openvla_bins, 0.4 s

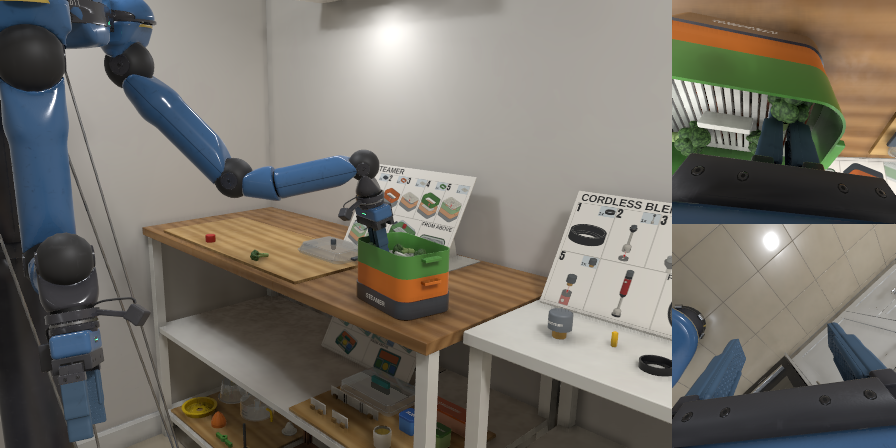R -336 268 822, 17 98 -8, 21 -12 -97, 94. L 113 65 1523, 21 92 34, -50 -20 84, 10. Base. Camera 530, 0 -97 -22

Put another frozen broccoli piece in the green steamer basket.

128 128 128 128 128 128 255 128 128 128 128 128 128 63 128 128 128
